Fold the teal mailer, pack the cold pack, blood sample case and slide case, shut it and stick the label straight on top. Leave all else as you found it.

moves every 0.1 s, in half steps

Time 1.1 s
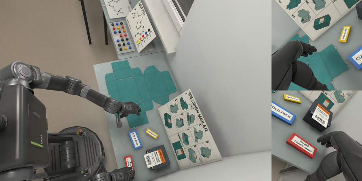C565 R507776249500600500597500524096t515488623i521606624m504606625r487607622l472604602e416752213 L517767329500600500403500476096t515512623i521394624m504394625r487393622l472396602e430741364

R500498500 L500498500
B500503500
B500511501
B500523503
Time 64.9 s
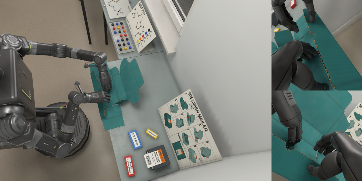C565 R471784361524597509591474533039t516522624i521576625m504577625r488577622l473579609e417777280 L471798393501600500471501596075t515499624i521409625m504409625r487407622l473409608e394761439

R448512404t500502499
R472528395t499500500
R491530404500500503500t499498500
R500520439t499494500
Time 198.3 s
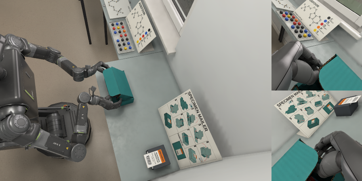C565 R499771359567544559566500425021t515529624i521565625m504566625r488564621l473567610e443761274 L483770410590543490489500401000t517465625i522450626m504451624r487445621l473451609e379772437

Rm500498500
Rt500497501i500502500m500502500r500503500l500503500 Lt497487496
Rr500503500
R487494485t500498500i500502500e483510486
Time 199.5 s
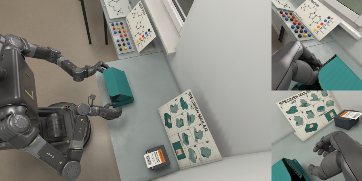C565 R498763342552560561579493439033t515523624i521571626m504571626r487572621l473574610e441751252 L483770410590543490489500401000t516465625i522450626m504451624r487445621l473451609e379772437

R524476503471470512500e532444482
R523478502471472512500t500496500i500504500m500504500r500503500l500504500
R523478502469472513500r500502500
R522478504472470514500t500496500i500503500m500503500r500503500l500504500
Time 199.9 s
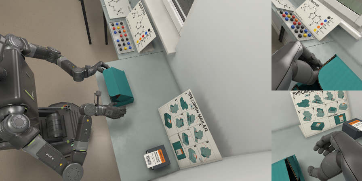C565 R502759342535575556590490458041t515519624i521575626m504576626r487576621l473578610e447741250 L483770410590543490489500401000t516465625i522450626m504451624r487445621l473451609e379772437

R522476504472470514500m500502500
R522478504471470512500t500496500i500504500m500503500r500504500l500503500
R522478504471470512500
R515476514471470512500t500496500i500504500m500504500r500504500l500503500
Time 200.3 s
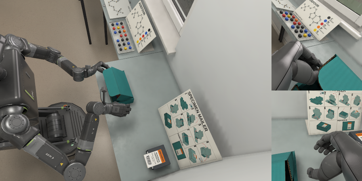C565 R505756342519586547597492476048t515515624i521579626m504578626r487579621l473581610e452733250 L483770410590543490489500401000t516465625i522450626m504451624r487445621l473451609e379772437

R502474527472472514500
R493474538471472512500t500496500i500504500m500504500r500504500l500504500
R490474540471470512500
R490472540471470512500t500496500i500504500m500504500r500504500l500504500
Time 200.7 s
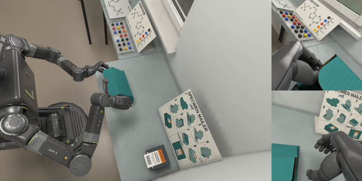C565 R504751348502596529600498499057t515511624i521583626m504583626r487584621l473586610e459727259 L483770410590543490489500401000t516465625i522450626m504451624r487445621l473451609e379772437

R490472540471472512500e537462558
R490474540471472512500t500496500i500503500m500504500r500504500l500503499e534460560 Lt497487495i499505498m501500500
R490474543471470512500
R484484554475474511500t501497500i500503500m500503500r500503500l500502499
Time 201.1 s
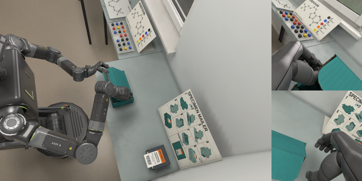C565 R502747356490599509598509518065t514507624i521586626m504587626r487588622l473587610e466720271 L483770410590543490489500401000t516465624i521450625m505451624r487445621l473451609e379772437

R474500573481478509500
R464516587485484507500t500498500i500502500m500502500r500502500l499505499
R461522595485486507500
R468516576488488505500
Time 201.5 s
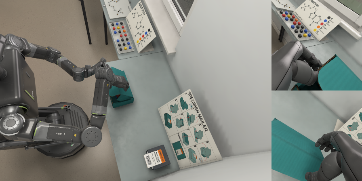C565 R495750372484599496594517528069t515505624i521589626m504589626r487590622l473591609e469718288 L483770410590543490489500401000t516465624i521450625m505451624r487445621l473451609e379772437

R483506541t500499500
R495500510
Lm499501499
hold
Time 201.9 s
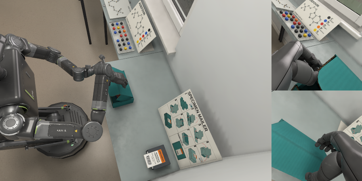C565 R494750375483598495594517530069t515504624i521589626m504589626r487590622l473591608e469718294 L483770410590543490489500401000t515466624i521450625m504451624r487445621l473451609e379772437

R499500498 Lt499482494i499506498m500502499
R498508501 Lt501471488i498513495m500505498r500502499
R497520503500498500500 Lt503461480i498519491m501507496r501503499
R497526503e499506498 Li498520490m501508496
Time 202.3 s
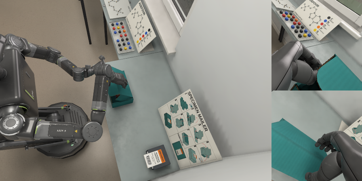C565 R494753375483598495594517530069t515504624i521589626m504589626r487590622l473591608e469719294 L483770410590543490489500401000t515463624i520449626m505450624r488447620l473451609e379772437

R497528503500498500500 Li499522489m501509495
R497526503500498500500 Lm500511494r500501500
R497526503 Lt501472487i498517492m499509495
R497516503500498500500 Lt500490497i499506498m499504498
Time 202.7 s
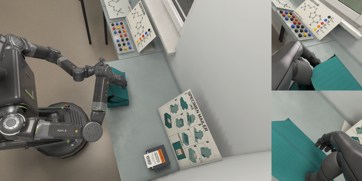C565 R494758376483598494593518531072t514502624i521589626m504589626r487590622l473591608e469721294 L483771410589543490488500401000t515462624i521449626m507450625r488448620l473451609e379772437

R497510500 Lt500501500i500499500m499500500r500499500l500499500
Rt501504501 Li500499500m500499500r500498500l500498500
Lt500501500i500498500m500498500r500497500l500497500
Rt502505501 Lt501500499i500494501m500497500
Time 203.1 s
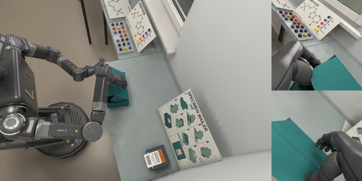C565 R493758376483598494593518532073t514501624i521589626m504589626r487590622l473591608e469721294 L483771410590543489488500401002t515466624i521449626m507448625r488446620l473449609e378772437

Rt502506501 Lt501500499i501493501r500499500
Li501492501r500501500
Rt503507501 Lt501501500i500495500m500498500r500499500l500498500
Lt501503500i500491500m499495500r500497501l500493500
Rt503508501 Lm498495500r500495501
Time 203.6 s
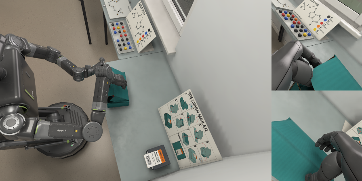C565 R493758376483598494593518532072t514502624i521589626m504589626r487590622l473591608e469721294 L483771410589543489488500401007t515467624i521444627m506445625r488444620l473446609e378772437

Lt501503500l500493500
Rt504509501 Lt501505501i500497499m499496501r499496501l500493500
Lt501506501m499496500r499496501
Rt504509501 Lt501507501i500498499m499496500r500495500l500495500
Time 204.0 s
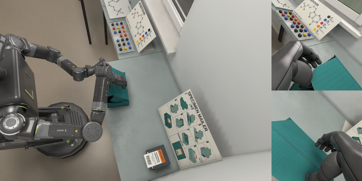C565 R493758376483598494593518532072t514502624i521589626m504589626r487590622l473591608e469721294 L483771410589543489488500401017t515470624i521438626m504439625r487439621l473437609e378772437

Rt504510501 Lt501508501i500497500m500496500r500496500l500496500
Lt502507500
Rt505510501
Rt505509500 Lt502506500i500497500m500497500r500497500l499497500
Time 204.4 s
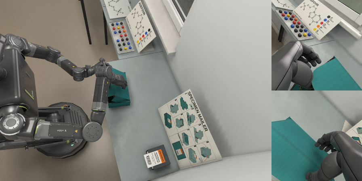C565 R493758376483598494593518532069t513505625i521589626m504589626r487590622l473591608e469721294 L483771410589543489488500401026t515477624i521436626m504435625r488435621l473433609e378772437

Rt506507500
L494494500
Rt506506500 L463486509t501502500
L429476525t501500500
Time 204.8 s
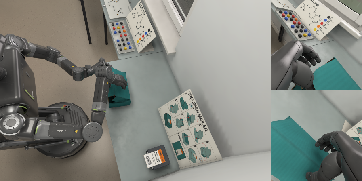C565 R494758376483598494593518532068t515506624i521589626m504589626r487590622l473591608e468721293 L481770410589543489487500401033t515481625i521433626m504433625r488433621l472430609e377772438

R494510500502500493500t505505500 L424472553501500504500t501499500e438480560
R492512499502500487500 L445474574504504507500t500497500e445462574
R493516498504500483500t502500501 L474480568510512515500t499495500e468452573
R493520498505500482500t501499501 L496484544517520522500t499494500e492452560
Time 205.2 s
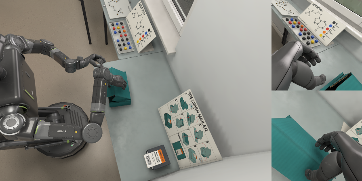C565 R493760376487599495594513532064t518510624i521589626m504589626r487590622l473591608e468723292 L470766421588546488486501401031t516479625i521433626m504433625r488432621l472430609e366766451

R496522498507500481500t500498501 L507486526519524528500e511452552
R500522497508500482500t500499500 L511486522519524528500
R504522499505500488500t499499500 L511486522519524528500
R508520501503500492500 L511486522519526528500
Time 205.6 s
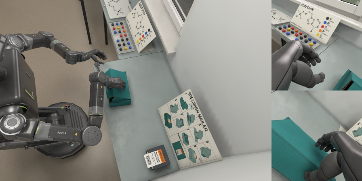C565 R493764376500600500594500533070t518504625i521589626m504589626r487590622l473591608e467726289 L471764427574565481467510406026t515474625i521433626m504433625r488432621l472430609e369757460

R510522502500500494500t498502500 L508488522521526530500
R510522502502500496500t498503500 L508488522521526530500
R508522501502500496500 L510486521519526528500
R506520500502500493500t498502500 L511486519519526528500
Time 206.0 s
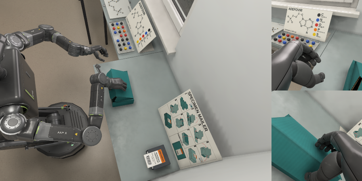C565 R495769377502600501594497533070t516504625i521589626m504589626r487590622l473591608e466729289 L472763431556581480449514415026t515474624i521433626m504433625r488432621l472430609e372748466

R503518500502500493500t500503500i500499500m500499500r500495500l500496501 L510488518519524528500
R502518499502502493500t500508500i500497500m500498500r500494500l500495501 L511488519519524528500
R503516497 L511488519519526528500
R504516499502500496500t501508500 L511488519519526528500
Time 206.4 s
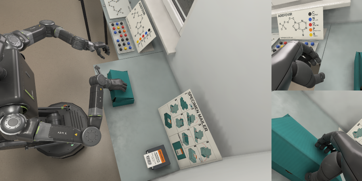C565 R496771377507600502594492532069t515504624i521587625m504589625r487585622l473587609e466731289 L474761435536592483433512427026t515474624i521433626m504433625r488432621l472430609e377741469

L510490518520526525500e525462510
Rt501506500 L512494514517528522500
R500506497t501503500i500501500 L511496509513532515500
Rt501502500m500499500 L508498506509536511500t500499500i500501500m500501500l500501500
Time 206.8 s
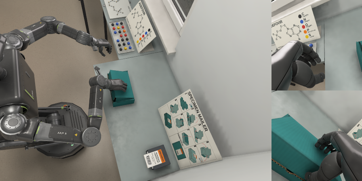C565 R496772377509600503594490533068t516505624i521587625m504589625r487584622l473586609e465731288 L475760438519597488420509440026t515474624i521433626m504433625r488432621l472430609e381735470

Rt501502500i500502500 L507500505508538506500
Rt501501500 L507500505507538505500r500501500
Rm500500501 L508500503507538505500
Rt499501500 L508500503507538505500m500501500l500501500
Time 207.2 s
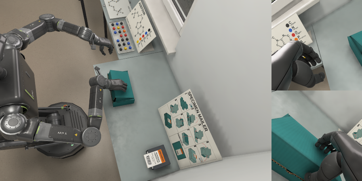C565 R496772377509600503594490533070t516503624i521589625m504589625r487584622l473586609e465731288 L476761440511599490406507466024t515473625i521434626m504434625r488433621l472431609e379732472

L508500503507538505500
Rm500499500 L507502502507538505500t500499500i500501500r500501500
L507500502508538506500
L507500502508536506500l500501500
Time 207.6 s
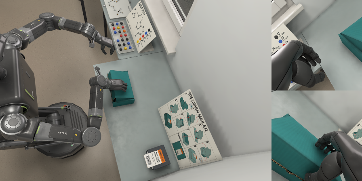C565 R497772377509600503594491532071t515503624i521589625m504590625r487584622l473586609e465731288 L478761441506600492401505488023t515472625i521434626m504434625r488434621l472432609e380730473

Rt500501500 L507500502508536506500
L507500502507538505500t500499500i500501500
L507500502507538505500m500501500
Ri500501500 L507500502507538505500r500501500
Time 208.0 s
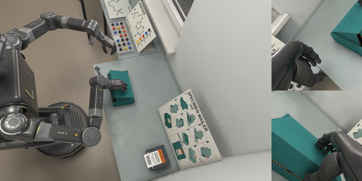C565 R497772377509600503594491532072t515502624i521589625m504590625r487584622l473586609e465731288 L479762442500600496401500514022t516472625i521435626m504434625r488434621l472432609e383729472

L507500502508538506500
L506500500508536506500
L503500500504524505500
hold
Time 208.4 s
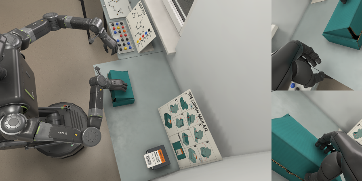C565 R497772377509600503594491532072t515502624i521590625m504590625r487584622l473586609e465731288 L480763443495600502408495539021t516471625i521436626m504435625r488435621l472433609e387728470

L499498498
hold
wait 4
L499498496
hold
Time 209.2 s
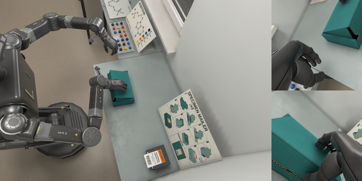C565 R497772377509600503594491532072t515502624i521590625m504590625r487584622l473586609e465731288 L480763443495600501408495539021t516471625i521436626m504435625r488435621l472433609e387728470

hold
hold
R496508495502500499500
R495514497502500496500
R493516495502500496500m501500500r500502500l500501500
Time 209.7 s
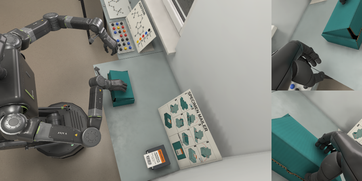C565 R496773377511599504594489532072t515502624i521590625m503590625r487584622l473586609e465732288 L480763442495600501408495539021t516471625i521436626m504435625r488435621l472433609e387728470

R493512495t500500501i500501500m501501500r500506500l500505499
R490508495498500504500t500498500i500504500m500504500r500510500l500508498
R490504495496500511500t500499500i500502500m500502501r500506500l500505498
R489504494495500512500t500495500i500506500m500506501r500507500l500506497
